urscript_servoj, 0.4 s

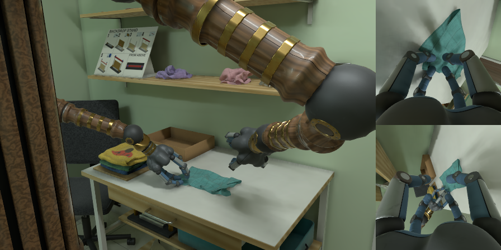R joints 87 63 -131 112 53 -6 -141, 603 -212 200, 63 62 -47, -73 27 -62, 60, tips 0 -39 179, 40 0 178, 0 40 178, -39 0 179. L joints 65 46 -128 98 12 -33 -98, 606 77 27, 52 -41 -75, 85 23 47, 32, tips 0 28 179, 24 2 178, -1 -24 178, -27 0 179. Torso joints 522. Base. Camera -357 -725 617, 76 59 -28, 61 -79 -4
servoj([1.5105, 1.0995, -2.2794, 1.9506, 0.9190, -0.1060, -2.4663]) # right
rq_move(177) # right
set_thumb([0.000, -0.039, 0.179]) # right
set_index([0.040, 0.000, 0.178]) # right
set_middle([0.000, 0.040, 0.178]) # right
set_ring([-0.039, 0.000, 0.179]) # right
servoj([1.1386, 0.7973, -2.2278, 1.7086, 0.2062, -0.5739, -1.7084]) # left
rq_move(213) # left
set_thumb([0.000, 0.028, 0.179]) # left
set_index([0.024, 0.002, 0.178]) # left
set_middle([-0.001, -0.024, 0.178]) # left
set_ring([-0.027, 0.000, 0.179]) # left
set_torso([0.522])
set_base([0.000, 0.000, 0.0000])

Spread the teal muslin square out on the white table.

servoj([1.1420, 0.7948, -2.2327, 1.7021, 0.2016, -0.5661, -1.7077]) # left
rq_move(220) # left
set_thumb([0.000, 0.022, 0.178]) # left
set_index([0.022, 0.000, 0.178]) # left
set_middle([0.000, -0.022, 0.178]) # left
set_ring([-0.021, 0.000, 0.178]) # left
set_base([0.000, 0.000, 0.0001])
